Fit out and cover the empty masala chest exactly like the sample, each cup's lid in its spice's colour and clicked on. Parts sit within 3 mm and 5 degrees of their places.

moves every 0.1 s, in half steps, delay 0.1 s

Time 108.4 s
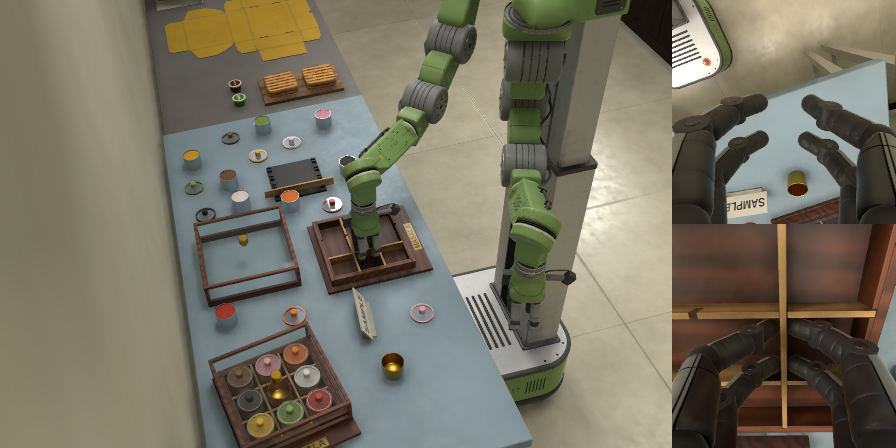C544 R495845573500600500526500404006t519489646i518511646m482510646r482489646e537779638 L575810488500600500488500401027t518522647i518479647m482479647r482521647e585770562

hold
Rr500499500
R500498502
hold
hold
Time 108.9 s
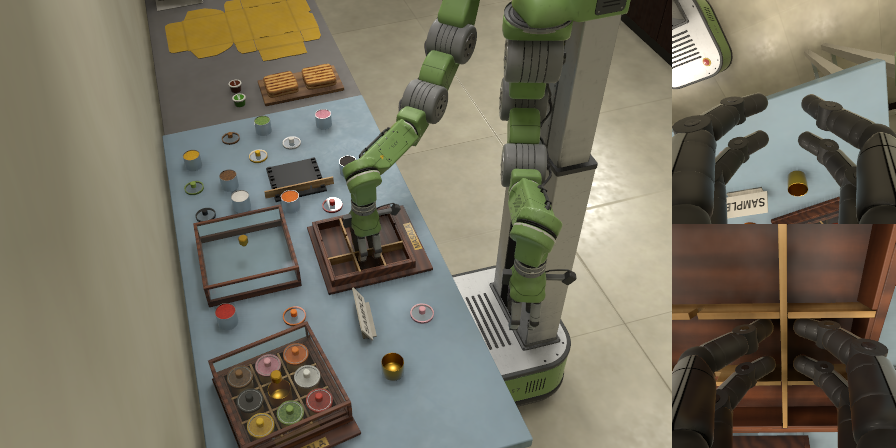C544 R496845573500600499526500404016t519484646i518516646m482516646r482484646e537779638 L575809489500600500488500401027t518522647i518479647m482479647r482521647e585770562

hold
R502480502
R500464506
R488458521
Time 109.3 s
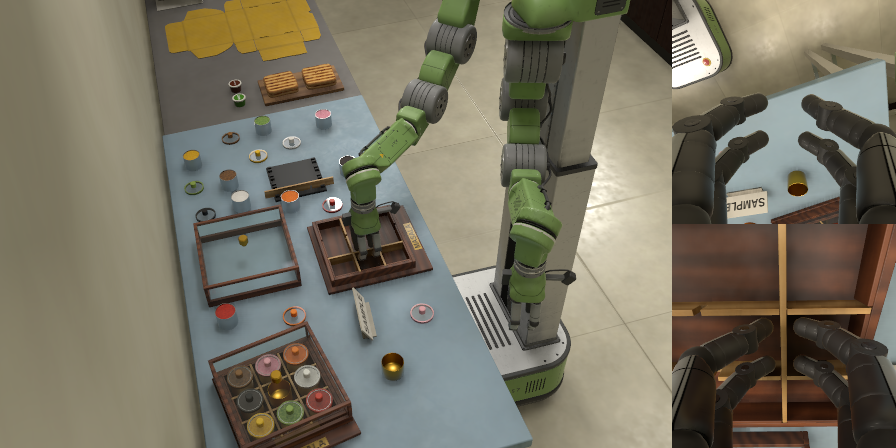C544 R495842572500600499526499404016t519484646i518516646m482516646r482484646e537778638 L575810488500600500488500401027t518522647i518479647m482479647r482521647e585770562

R473462542
R459470565
R446480582
R441486591
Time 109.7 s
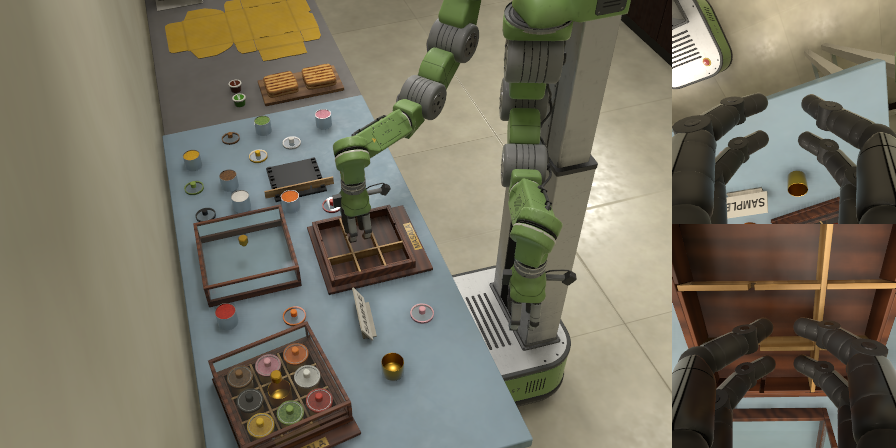C544 R488835583500600499526499404016t519484646i518516646m482516646r482484646e536779643 L575810488500600500488500401027t518522647i518479647m482479647r482521647e585770562

R439492593
R439496593
R439498591
R441500591502502500500
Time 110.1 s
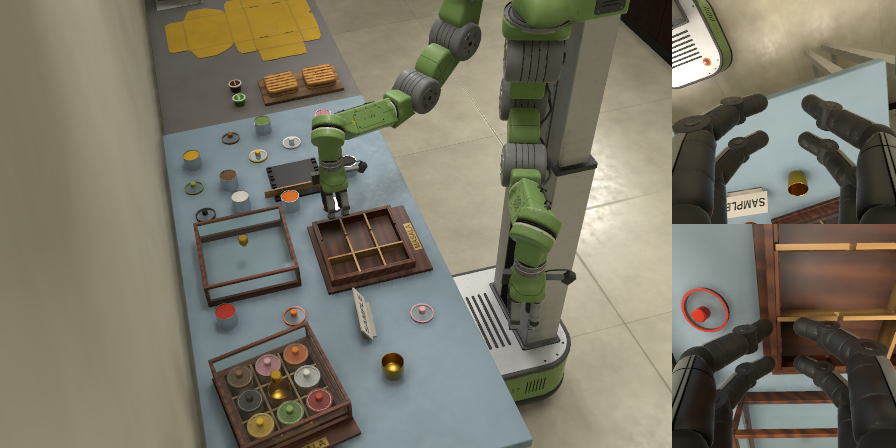C544 R473833605500600499526499404016t519484646i518516646m482516646r482484646e532781655 L575810489500600500488500401027t518522647i518479647m482479647r482521647e585770562

R441500591
R441502593
R441502591
R441504589
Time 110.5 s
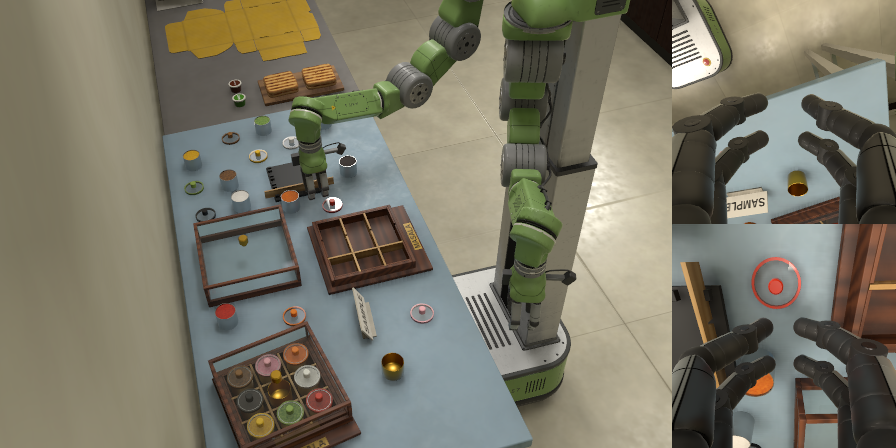C544 R462834623500600499526499403016t519484646i518516646m482516646r482484646e529781660 L575810489500600500488500401027t518522647i518479647m482479647r482521647e585770561

R444506585
R459510567
R473510544
R488508523
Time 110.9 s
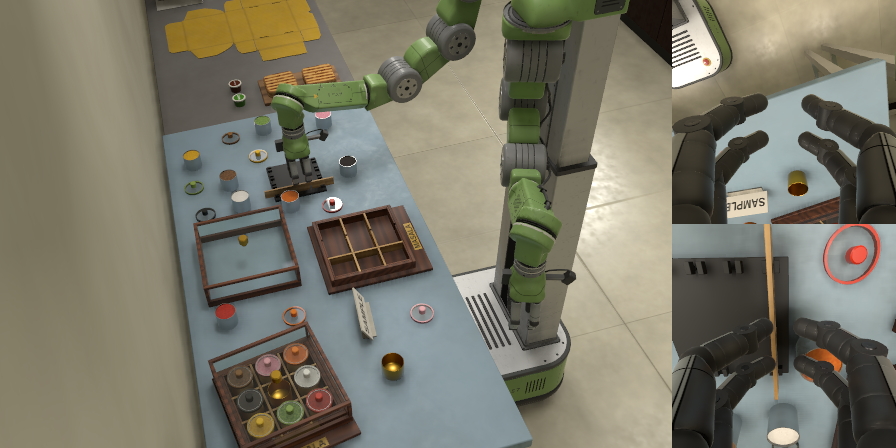C544 R451836639501600499526499403016t519484646i518516646m482516646r482484646e523779666 L575809489500600500488500401027t518522647i518479647m482479647r482521647e585770561

hold
hold
hold
R518504505500502500500
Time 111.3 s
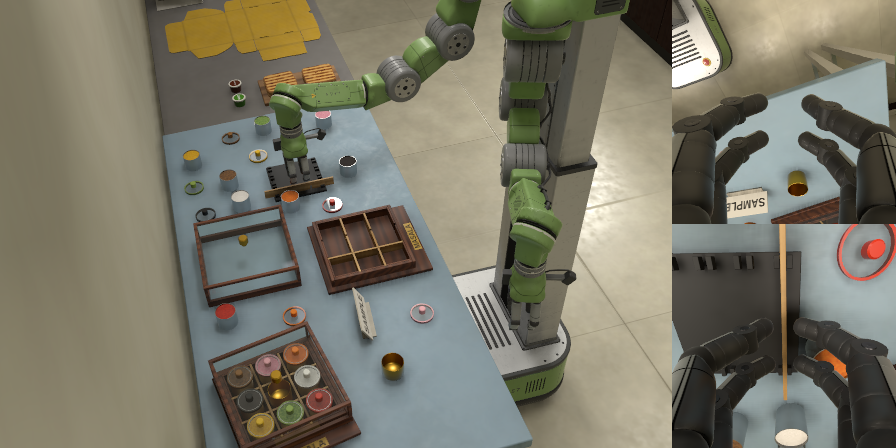C544 R450836640500600500526500403016t519484646i518516646m482516646r482484646e523779666 L575810489500600500488500401027t518522647i518479647m482479647r482521647e585770561

R535512509502502500500
R537520511
R531524510
R518526505
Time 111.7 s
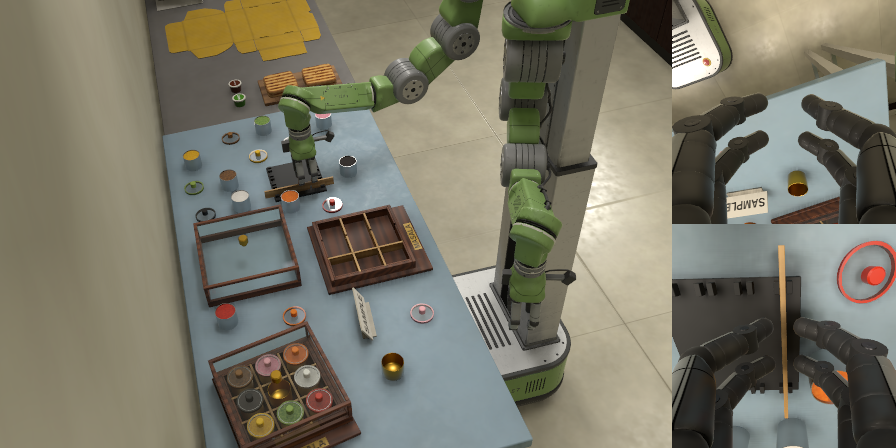C544 R456840642500600501525501403016t519484646i518516646m482516646r482484646e528782668 L575809489500600500488500401027t518522647i518479647m482479647r482521647e585770561

R508528501t500503500i500498500m500498500r500502500
R502520502500502500500t500505500i500496500m500496500r500504500
R500508502m500496500r500504500
Rt500505500i500496500m500496500r500505500
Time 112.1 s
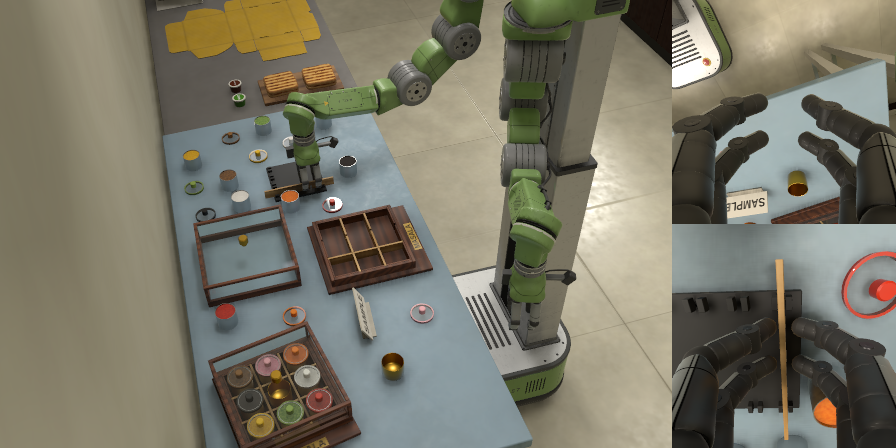C544 R458845642500600501524501403010t519488646i518514646m482514646r482486646e530784668 L575810489500600500488500401027t518522647i518479647m482479647r482521647e585770561

Rt500505500i500496500m500496500r500505500
Rt500505500i500496500m500496500r500505500
Rt500505500i500496500m500495500r500505500
Rt500499500i500501500m500500499r500505500
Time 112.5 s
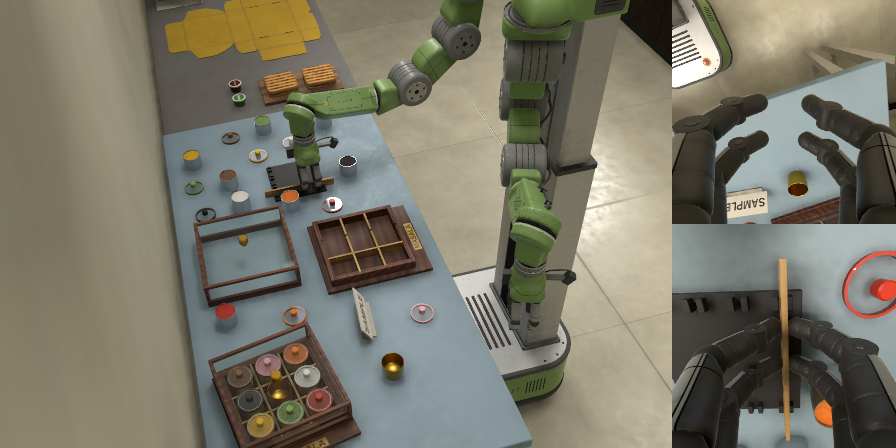C544 R458845642500600501524501403002t519492647i518510647m482510647r482492647e530785668 L575809489500600500488500401027t518522647i518479647m482479647r482521647e585770561

Rt500512493i500483491m500483491r500517491
Rt500524485i500466478m500466478r500532478
Rt500532477i500456466m500456466r500542465
Rt500531479i500457467m500457467r500540467
Ri500458468m500458468r500540468
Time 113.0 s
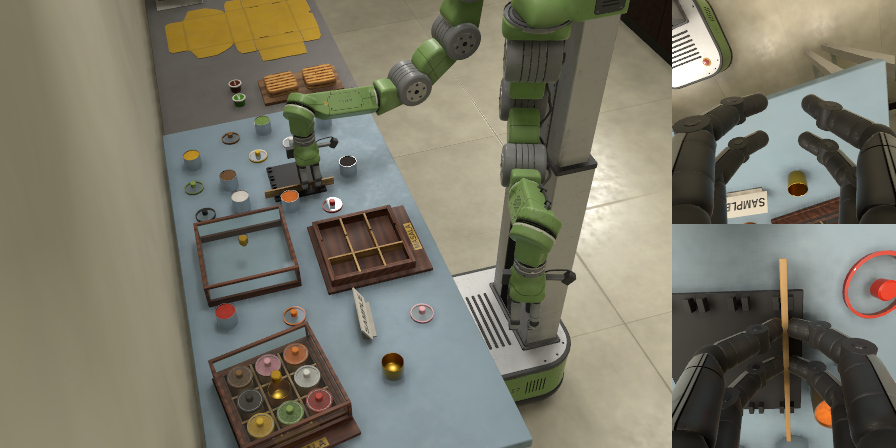C544 R458845642500600501524501403000t519494645i518508645m482509645r482494646e530785668 L575810489500600500488500401027t518522647i518479647m482479647r482521647e585770561

R502496502
R502484502
R502468502
R502454502
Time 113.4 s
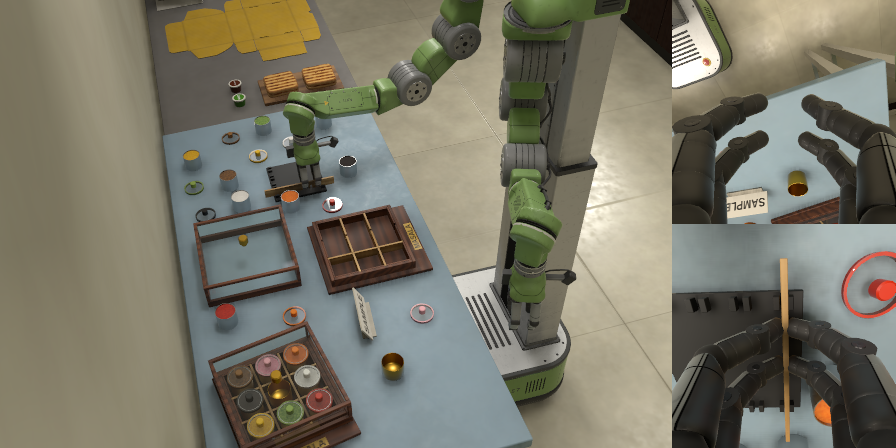C544 R458843642500600501524501403000t519494645i518508645m482508645r482494645e530784668 L575809489500600500488500401027t518522647i518479647m482479647r482521647e585770561

R504450500
R513458487
R528470470
R548484448
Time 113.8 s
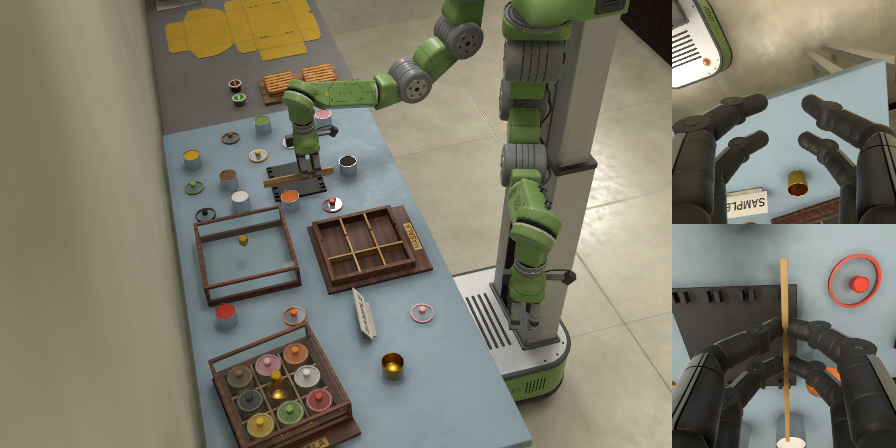C544 R460833639500600500524501403000t519494645i518508645m482508645r482494645e531782667 L575809489500600500488500401027t518522647i518479647m482479647r482521647e585770561

R561492429500498500500
R566498423
R568498422
R568500422
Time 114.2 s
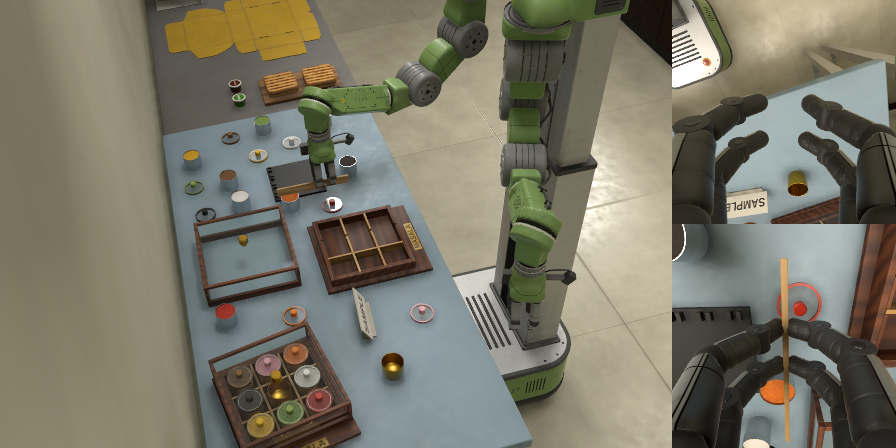C544 R471832626499600501525501403000t519494645i518508645m482508645r482494645e536783664 L575809489500600500488500401027t518522647i518479647m482479647r482521647e585770561

R568500424
R568500424
R566500423
R564504425
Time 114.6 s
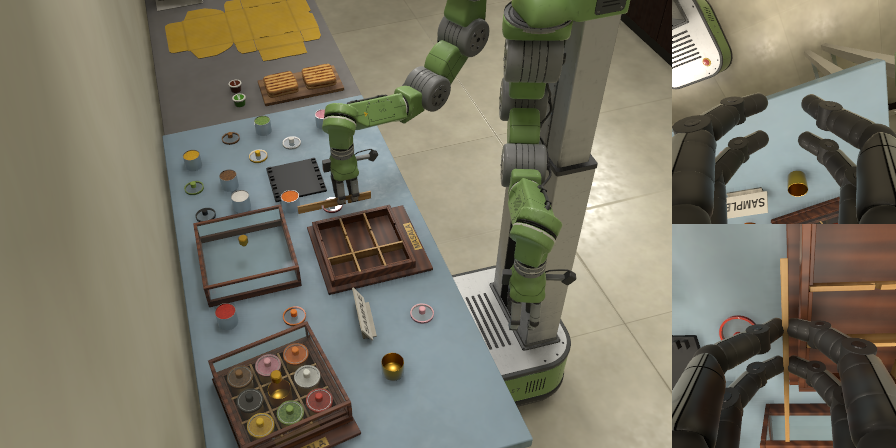C544 R485832608499600501525501403000t519495645i518508645m482508645r482494645e541784659 L575810489500600500488500401027t518522647i518479647m482479647r482521647e585770561

R563508431
R548510446496498500500
R531512465
R515506485
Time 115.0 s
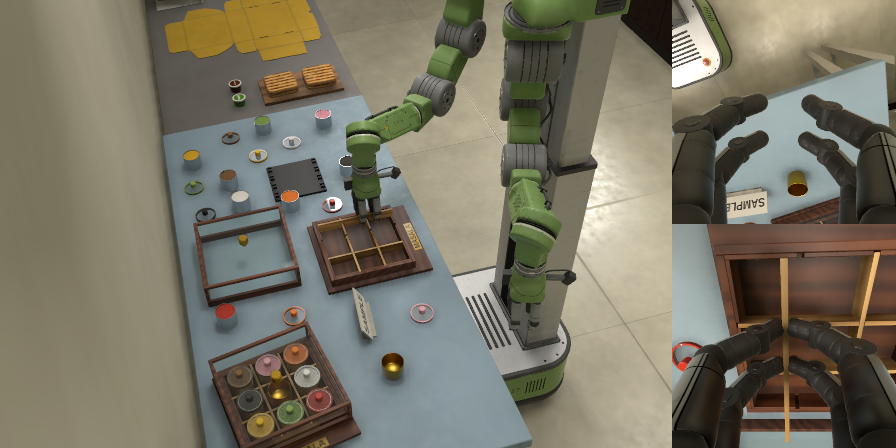C544 R498834593499600501525501403000t519495645i518508645m482508645r482494645e544785653 L575810488500600500488500401027t518522647i518479647m482479647r482521647e585770562

R504502500
hold
hold
R498506502498500498500
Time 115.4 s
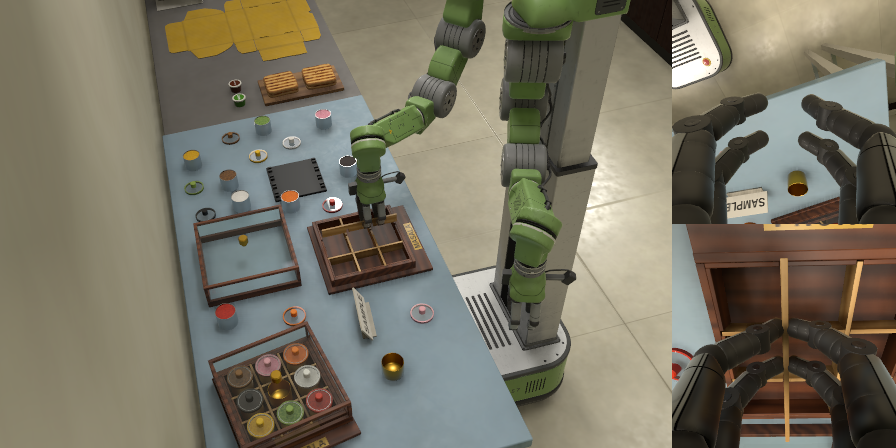C544 R499835591499600500525500403000t519495645i518508645m482508645r482494645e544785653 L575809489500600500488500401027t518522647i518479647m482479647r482521647e585770562

R496514500498500496500
R498514500
R500512502
R500506506
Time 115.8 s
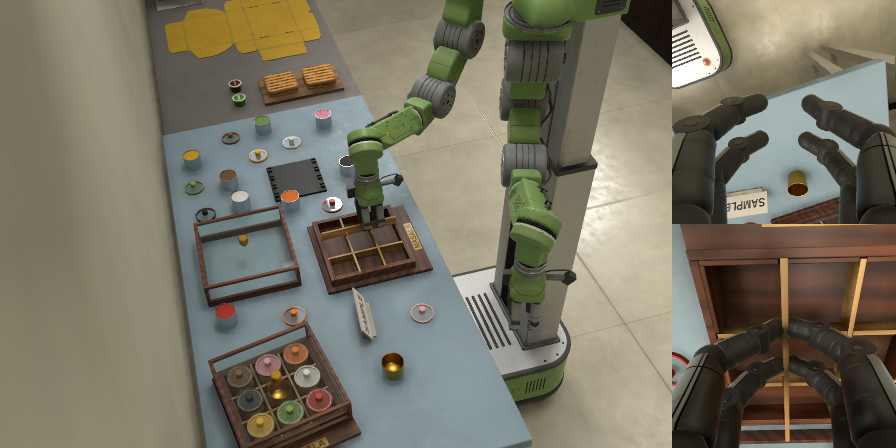C544 R499838590501600499525499403000t519495645i518508645m482508645r482494645e544786653 L575810488500600500488500401027t518522647i518479647m482479647r482521647e585770562

R499504508
R499506508t500529480r500540467
R501502508
R500502504
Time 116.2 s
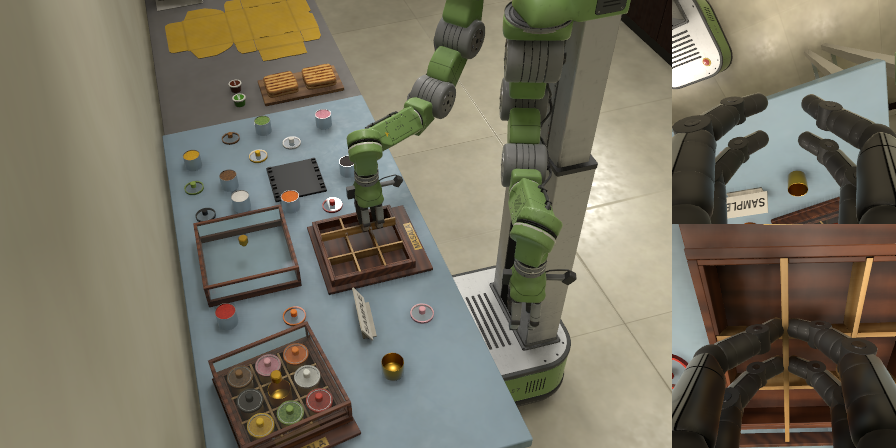C544 R499839591501600499526498403000t519495645i518508645m482508645r482494645e544786653 L575810489500600500488500401027t518522647i518479647m482479647r482521647e585770562

R502504502
hold
R502500502
hold
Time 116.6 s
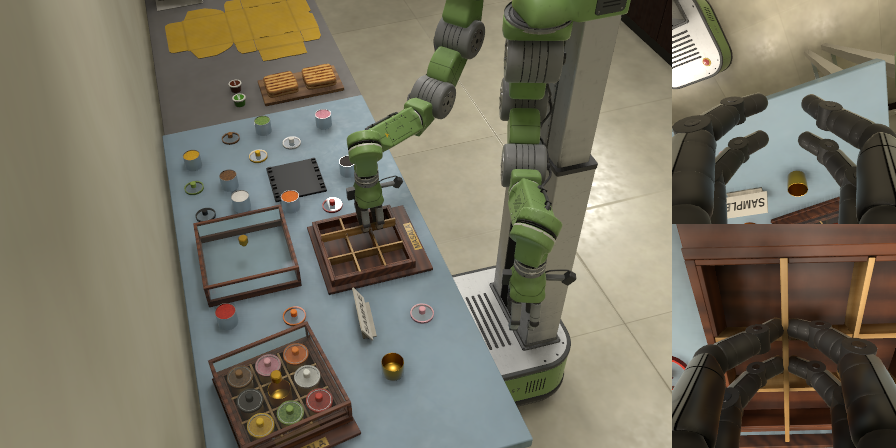C544 R499839591501600499525499403000t519494645i518508645m482508645r482494645e544786653 L575809489500600500488500401027t518522647i518479647m482479647r482521647e585770562

hold
R502510502
R502520502
R500522502
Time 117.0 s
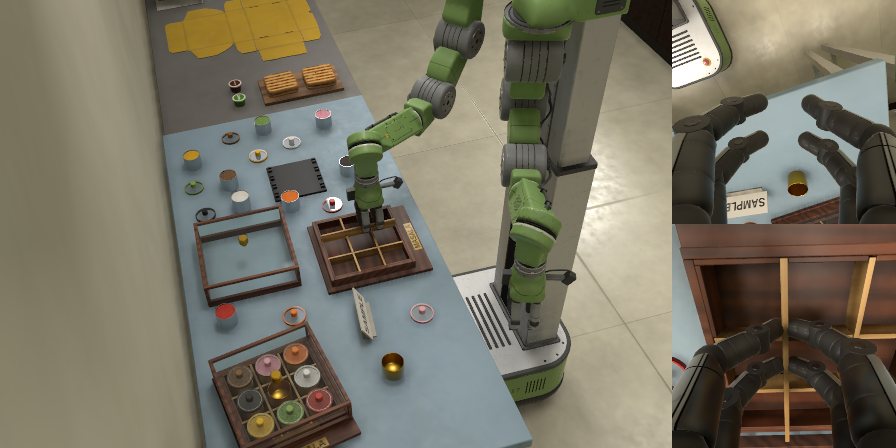C544 R499840591501600499525499403000t519494645i518508645m482508645r482494645e544786653 L575810489500600500488500401027t518522647i518479647m482479647r482521647e585770562

R500520504t500523486i500466478m500467479r500533477
R502512504t500508496i500487494m500487494r500513494
Rt500499500i500500501m500500501r500499500
Rt500499500i500501500m500501500
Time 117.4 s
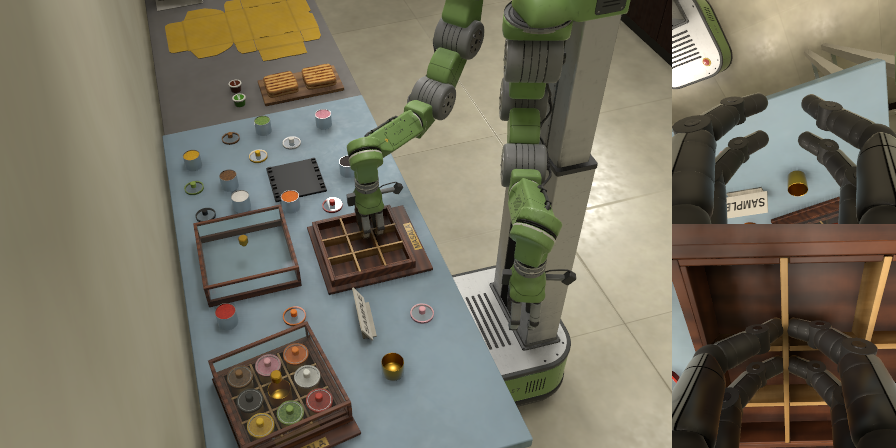C544 R499844591501600499525499403000t519493646i518509646m482509645r482493646e544787654 L575809489500600500488500401027t518522647i518479647m482479647r482521647e585770562

Rt500499500i500501500m500501500r500499500
Rt500498499i500502499m500502499r500499499
Rt500494500i500505500m500505500r500494500
Rt500493500i500506500m500506500r500492500
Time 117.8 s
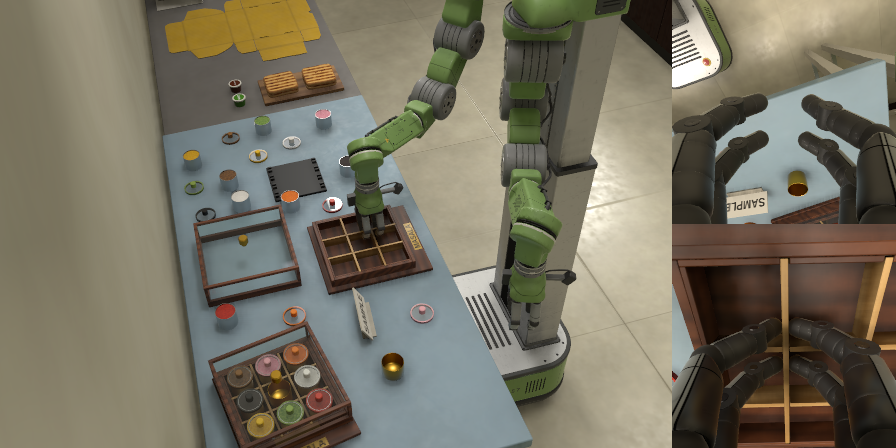C544 R499845591501600499525499403004t519491646i518511646m482511646r482491646e544787654 L575810489500600500488500401027t518522647i518479647m482479647r482521647e585770562

Rt500495501
Ri500501501m500501501r500497501
Rt500499501
hold
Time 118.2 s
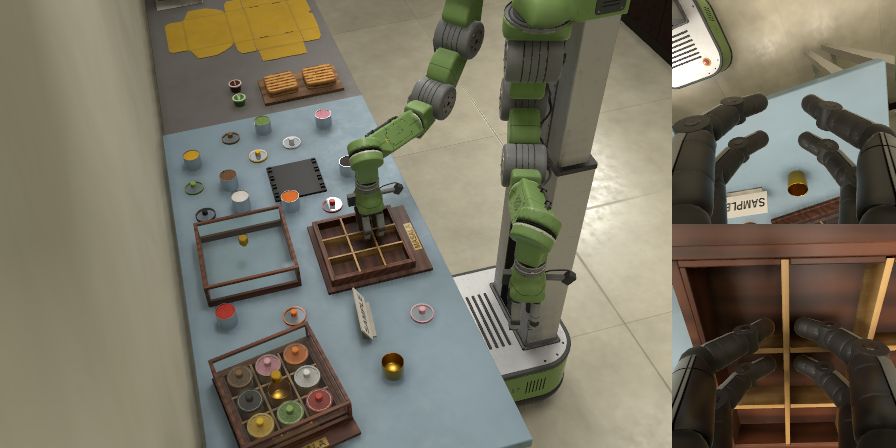C544 R499845591501600499525499403016t519485646i518516647m482516647r482484647e544787654 L575809489500600500488500401027t518522647i518479647m482479647r482521647e585770562

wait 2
R500482502e500500500 L474498502t500503500i500497500m500497500r500503500e492494497
R500462504e498494498 L446500500t500508500i500492500m500492500r500509500e485494493
R499444510e498488500 L426500500t500511500i500488500m500488500r500512500
R498432520 L414502499
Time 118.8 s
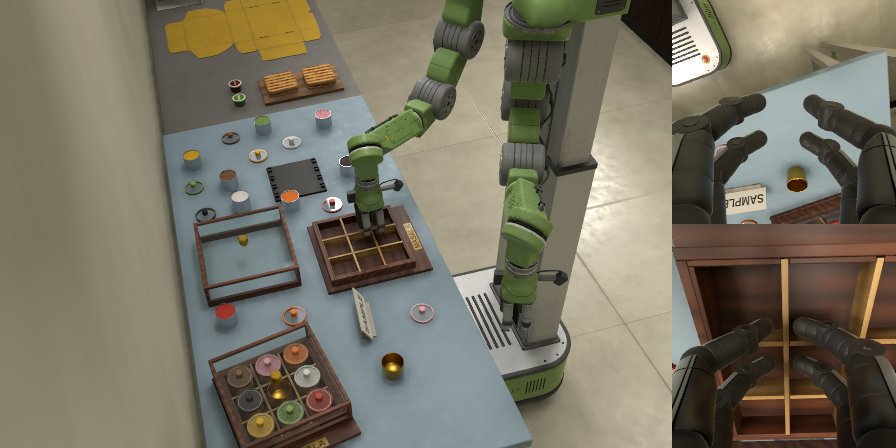C544 R499841591501600499525498403015t519484647i518516647m482515647r482484647e544787654 L569810488500600500488500401033t518525647i518476647m482476647r482524647e583769561

R493428543500498500500 L406504497t500505500
R491428565 L402506500i500498500
R487438585502496500500 L400508500
R481452596502494500500 L400512500
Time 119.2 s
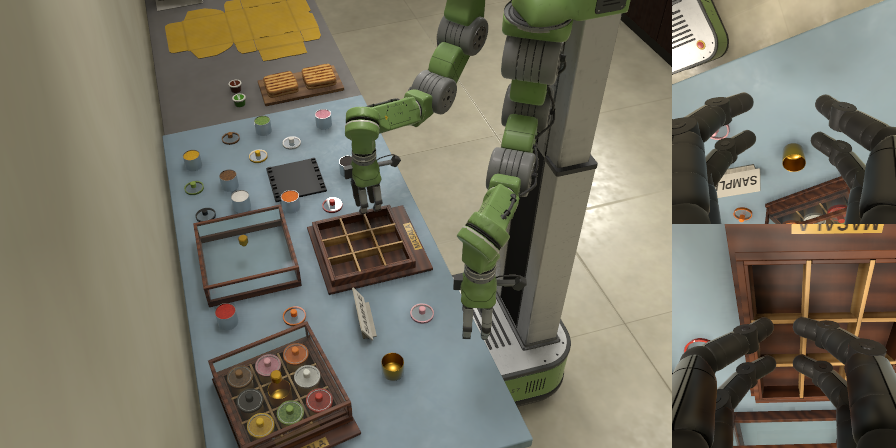C544 R497826600500600498526498404015t519484647i518516647m482515647r482485647e545784658 L548811487501600500488500401051t518533647i518467647m482467647r482533647e576770556

R476464598502494500500 L402518500
R472472601 L404526500
R466480601504496500500 L408536497
R460484599504494500500 L413544497
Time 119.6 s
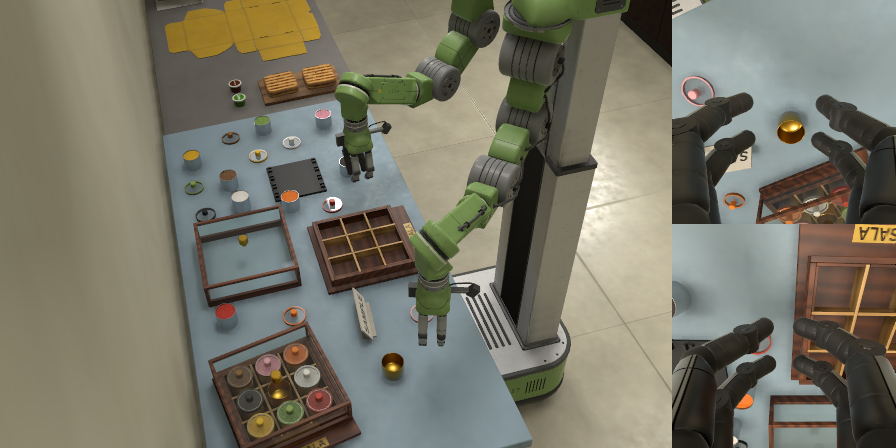C544 R492817620500600498530498405015t519484647i518516647m482515647r482485647e548781668 L527816487501600501488501401051t518533647i518467647m482466647r482534647e566771550

R455488598502494500500 L428556498
R453490598502494500500 L444566500
R451492598502494500500 L468560502
R451494598502494500500 L488546503
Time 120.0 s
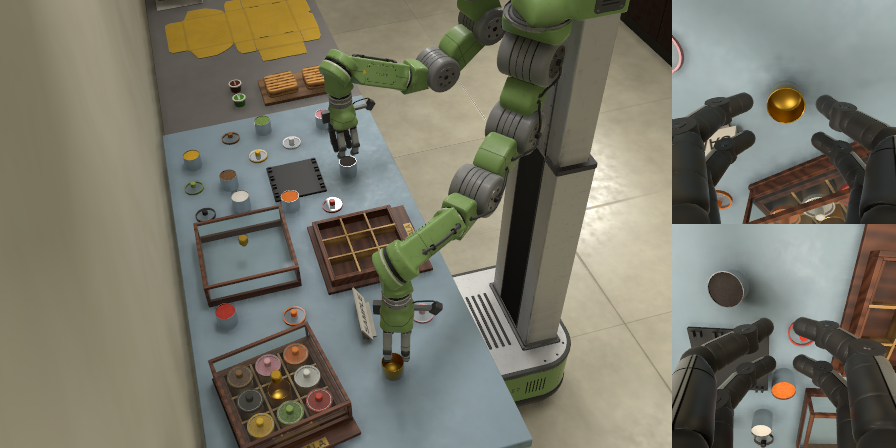C544 R483814641501600498534498406015t519484647i518516647m482515647r482485647e548778673 L510828486501600501488501401051t518533647i518467647m482466647r482534647e557773546

R458496602 L500524502
R466498603502496502500 L502506502
R476500606502494502500
R484500608502494502500
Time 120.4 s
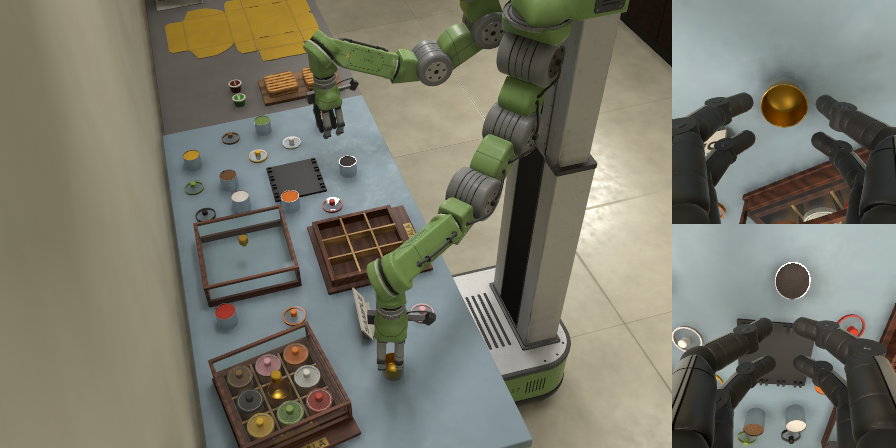C544 R473813665501600498538498407015t519484647i518516647m482515647r482485647e545775679 L508834486500600500488500401051t518533647i518467647m482466647r482534647e557775546

R492500609502494500500
R500500608502494500500
R508500608
R512500607502496502500
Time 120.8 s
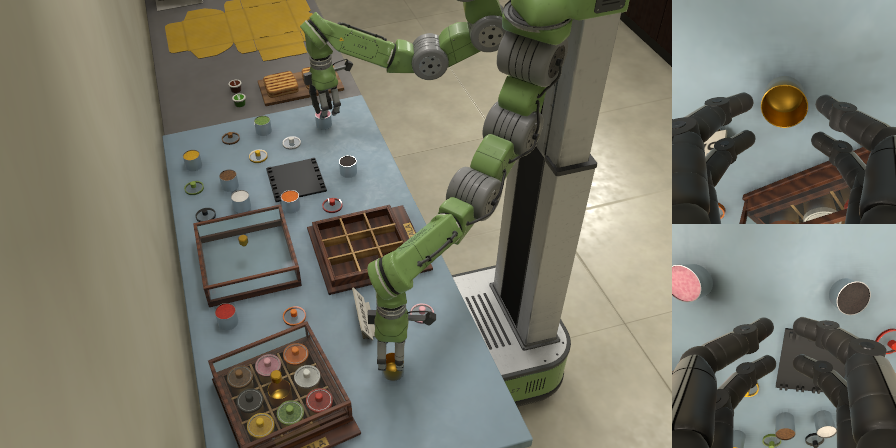C544 R471813685501600498542498409015t519484647i518516647m482515647r482485647e544774683 L508834486500600500488500401051t518533647i518467647m482466647r482534647e557775546

R520500607502494502500
R526500606504494500500
R534500604502494500500
R540500601502494500500
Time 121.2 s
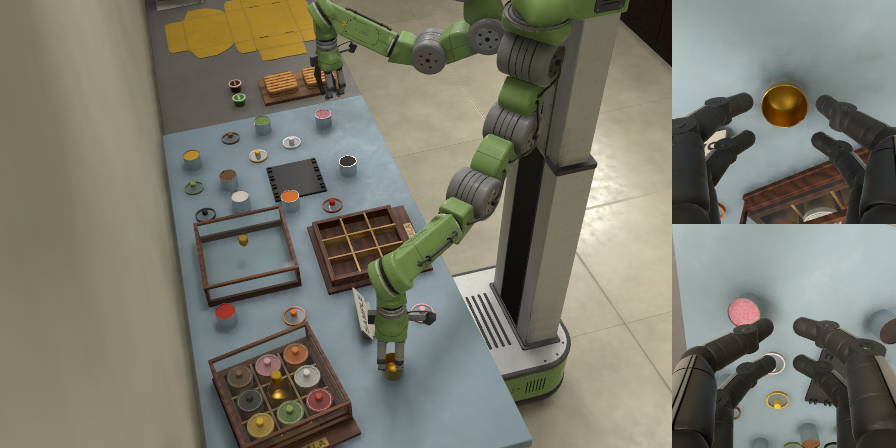C544 R475813708500600499545499411015t519484647i518516647m482515647r482485647e546772687 L508834486500600500488500401051t518533647i518467647m482466647r482534647e557775546

R546500599502496500500
R550500596502496500500
R555500592502494500500
R561500588502494500500
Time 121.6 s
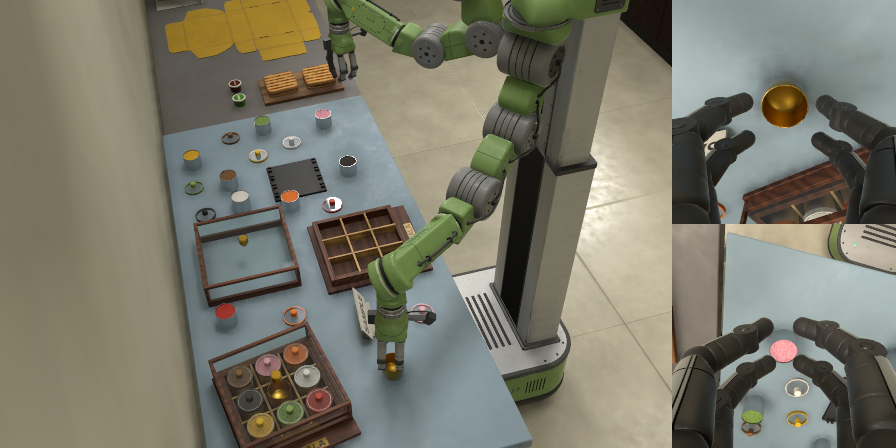C544 R484813730500600499548499412015t519484647i518516647m482515647r482485647e548771692 L508834486500600500488500401051t518533647i518467647m482466647r482534647e557775546

R567500585502496500500
R571500581502496500500
R572500575502494500500
R570500569
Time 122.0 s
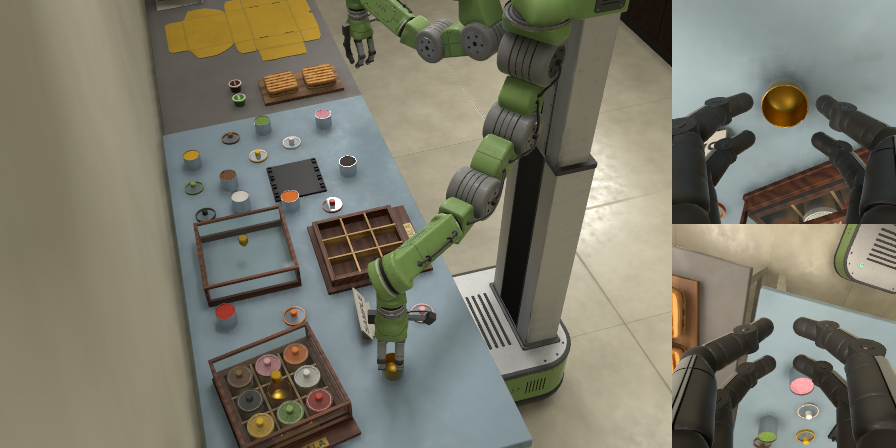C544 R498814748499600499552500414015t519484647i518516647m482515647r482485647e551770695 L508834487500600500488500401051t518533647i518467647m482466647r482534647e557775546

R556500554502496498500
R539500537
R522498520
hold
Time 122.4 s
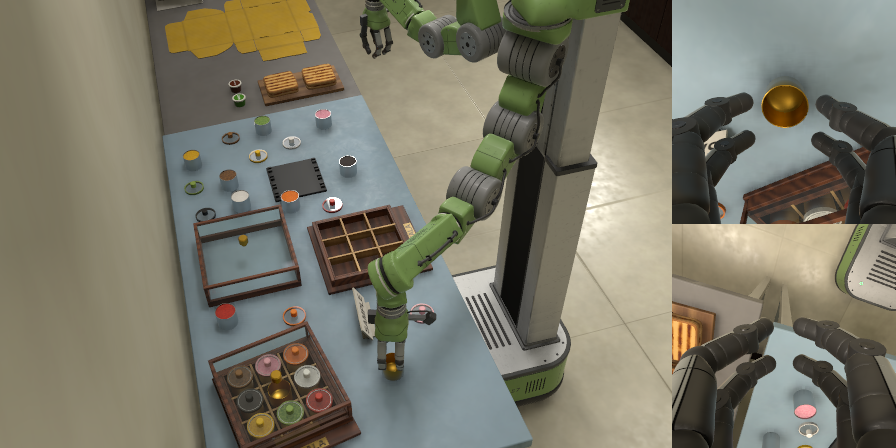C544 R511814760500600500554500416015t519484647i518516647m482515647r482485647e553769698 L508834487500600500488500401051t518533647i518467647m482466647r482534647e557775546

hold
hold
hold
hold
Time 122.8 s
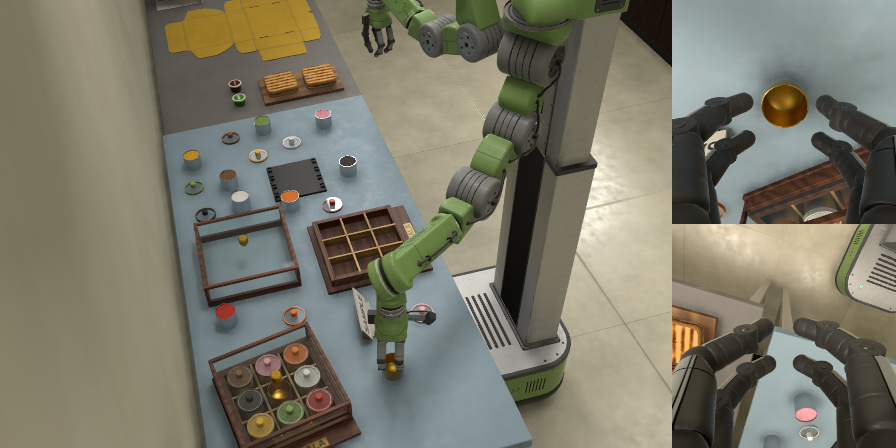C544 R511813760500600500554500416015t519484647i518516647m482515647r482485647e553769699 L508834487500600500488500401051t518533647i518467647m482466647r482534647e557775546

L502498500
hold
L502500500
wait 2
L502516500
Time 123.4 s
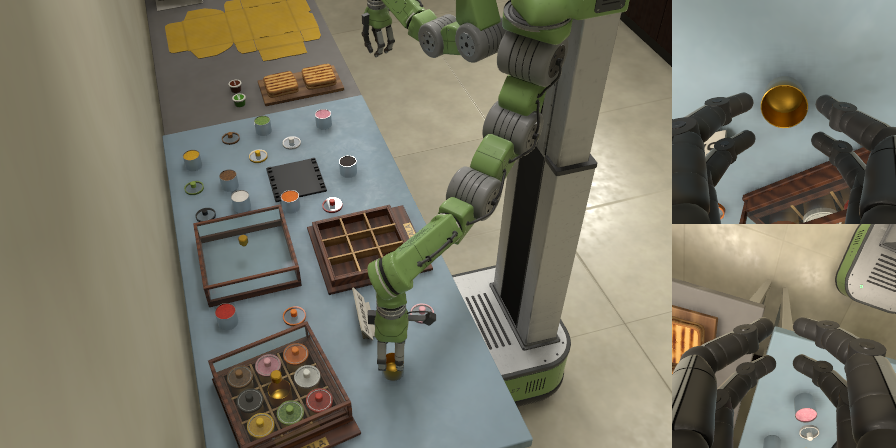C544 R511814760500600500554500416015t519484647i518516647m482515647r482485647e553769699 L508834486500600500488500401051t518533647i518467647m482466647r482534647e556775546

L504532500
L504536500
L502530502t500497500i500503500m500503500r500497500
L502520502t500492500i500509500m500509500r500492500
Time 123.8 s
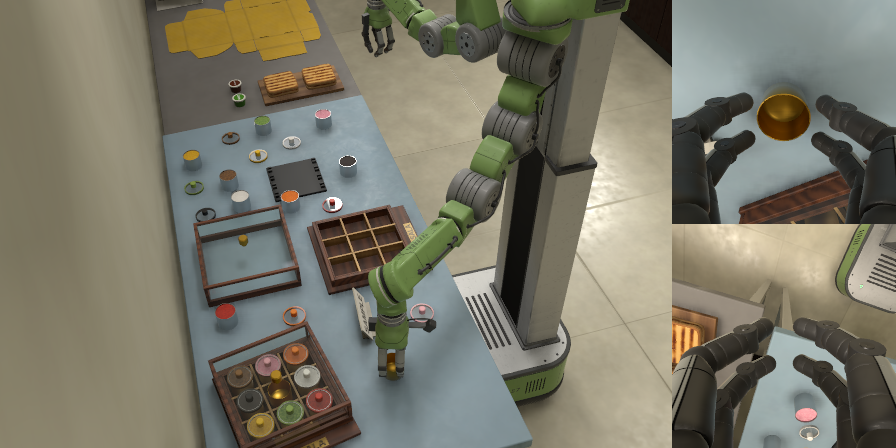C544 R511814760500600500554500416015t519484647i518516647m482515647r482485647e553769699 L508841486500600500488500401051t518533647i518467647m482466647r482534647e557777546

Lt500488500i500512500m500512500r500488500
L502502502t500489500i500512500m500512500r500488500
Lt500492498i500513497m500513497r500488497
Lt500481492i500529487m500529487r500471488
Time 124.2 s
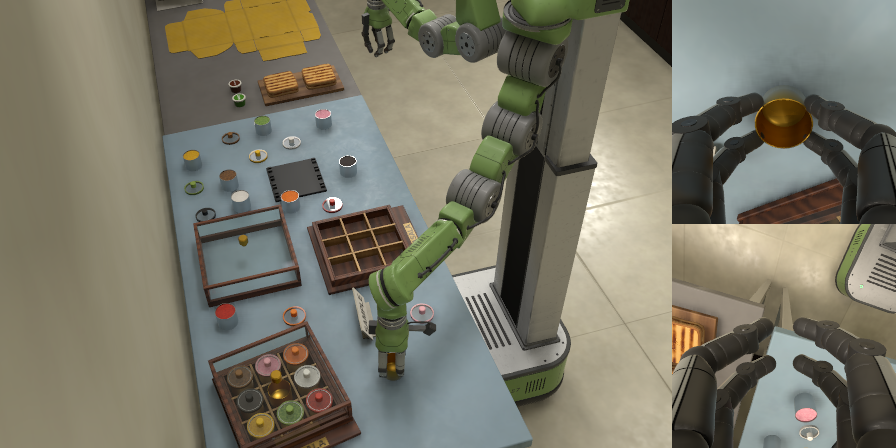C544 R511814761500600500554500416015t519484647i518516647m482515647r482485647e553769699 L508843486500600500488500401032t518524647i518475648m482475647r482525647e557777546

L502500500t500470484i500543474m500543475r500456475
Re502484498 Lt500470484i500543474m500543474r500456474e500502498
Lt499470484i500543474m500543474r500455473
hold
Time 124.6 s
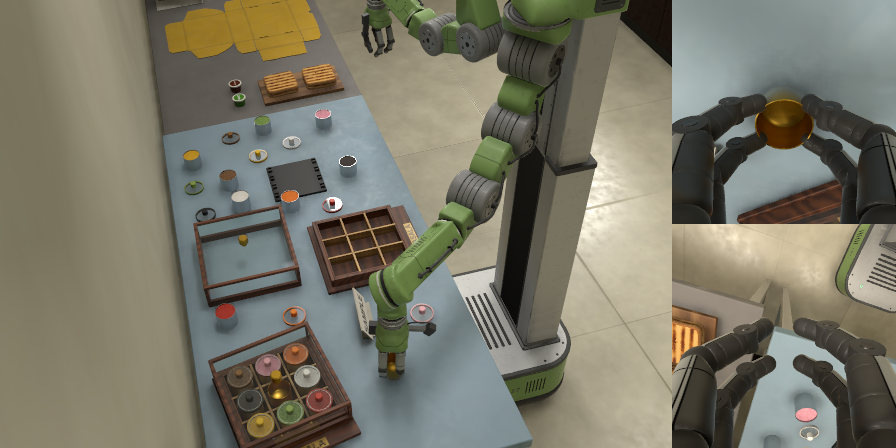C544 R511814760500600500554500416015t519484647i518516647m482515647r482485647e554767698 L508843486500600500488500401026t520521645i518478646m482478646r482524646e557778546

L502498502m500543474
R502500502
hold
L500494502
L500472506
L499446516
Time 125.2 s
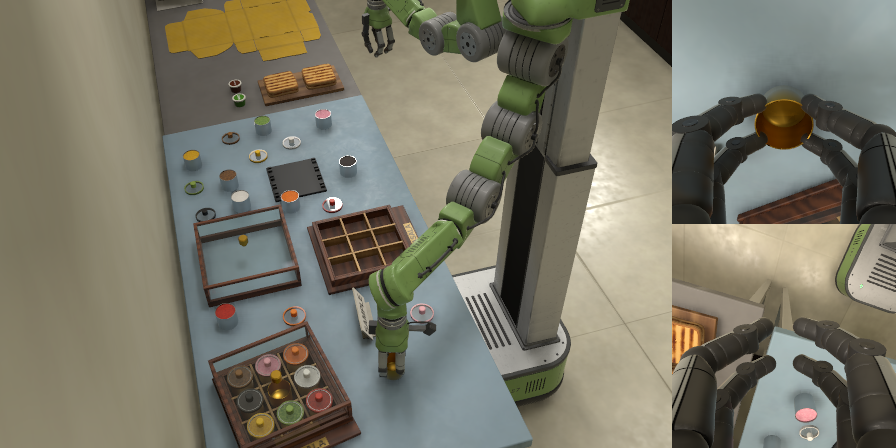C544 R511814760500600500554500416015t519484647i518516647m482515647r482485647e554767698 L508843486500600500488500401026t519521645i518478646m482478646r482524646e557778546

L495430539
L493426565
L489436587
L486452599
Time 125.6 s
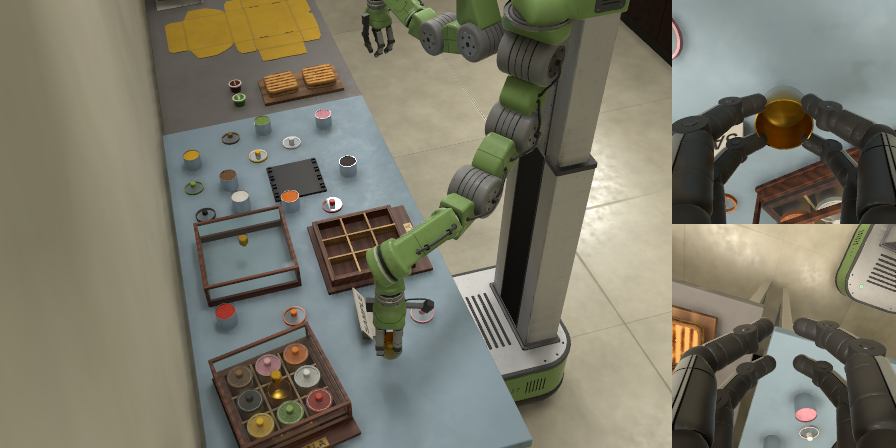C544 R511814760500600500554500416015t519484647i518516647m482515647r482485647e554767698 L507829494499600499488499401026t519521645i518478646m482478646r482524646e558778552

L482468606
L482478610
L482488610
L484494610
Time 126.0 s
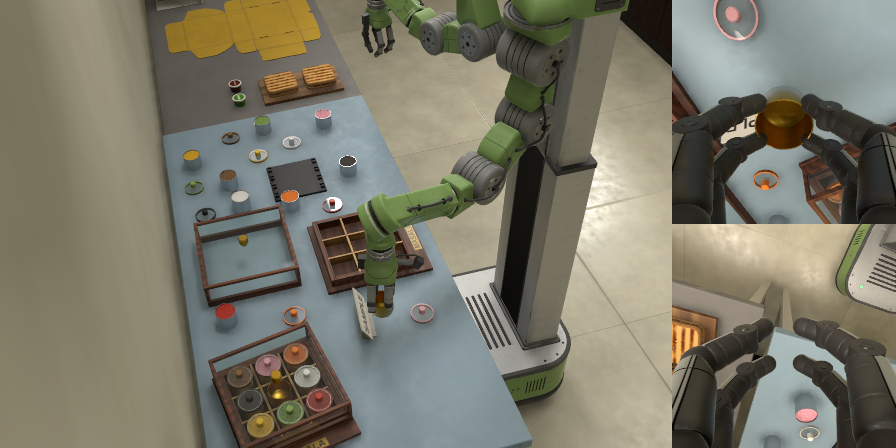C544 R511814761500600500554500416015t519484647i518516647m482515647r482485647e554767698 L503821517499600499488499401026t519521645i518478646m482478646r482524646e562779564

L485496612
L483498612
L483502612
L485506612
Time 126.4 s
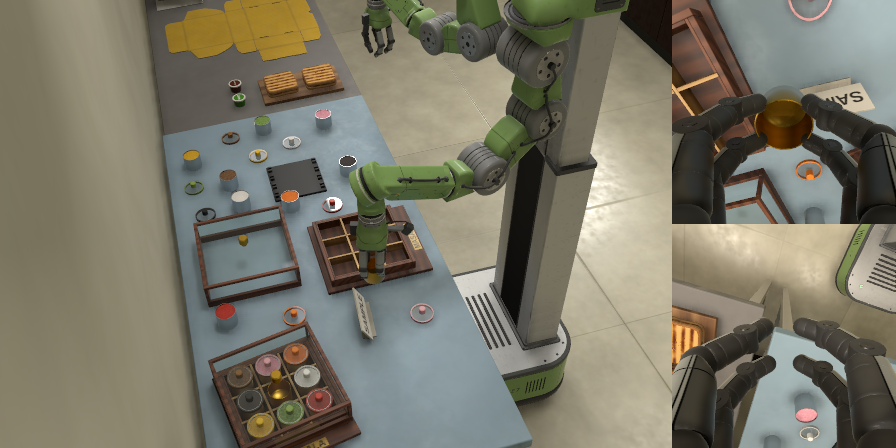C544 R511814761500600500554500416015t519484647i518516647m482515647r482485647e554767698 L500821541500600499488499401026t519521645i518478646m482478646r482524646e565781574

L485510612
L484514610
L484520606
L485528595
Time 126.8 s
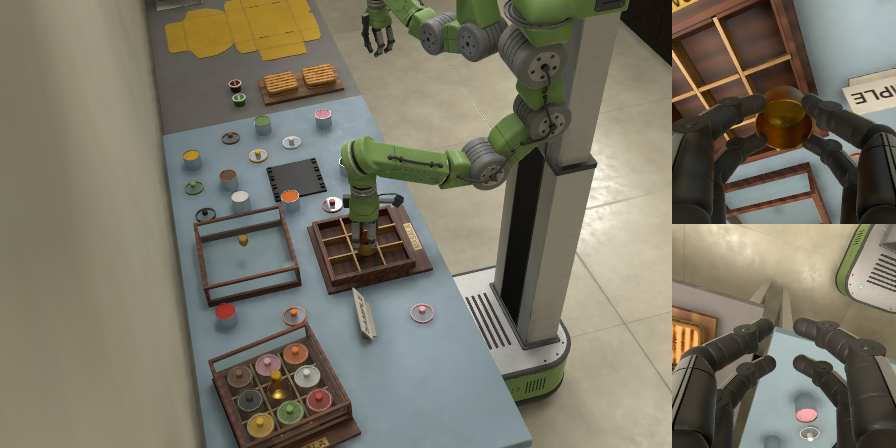C544 R511814761500600500554500416015t519484647i518516647m482515647r482485647e554767698 L496823565500600499488499401026t519521645i518478646m482478646r482524646e567784581

L491534569t498471485i501543474m501543474r501455473
L495534539
L499522516
Li501543474m501543474r501455473
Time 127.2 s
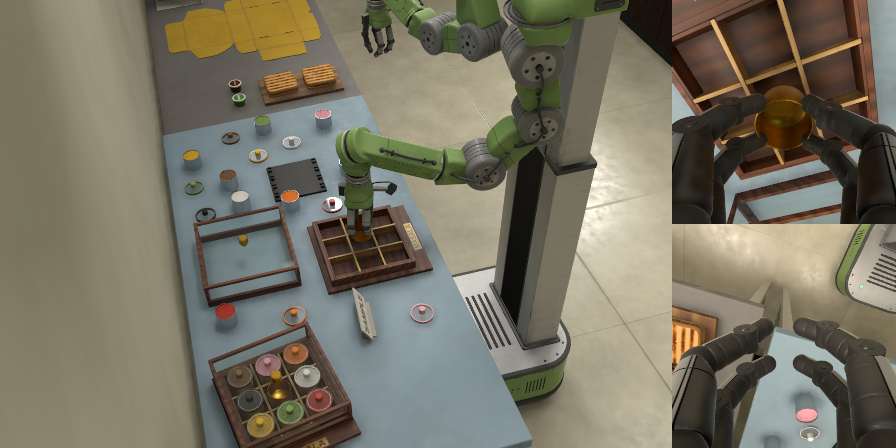C544 R511814761500600500554500416015t519484647i518516647m482515647r482485647e554767698 L493830581500600499488499401026t519521645i518478646m482478646r482524646e567788584

Li501543474m501543474r501455473
Li501543474m501543474r501455473
Li501543474m501543474r501455473
Li501543474m501543474r501455473
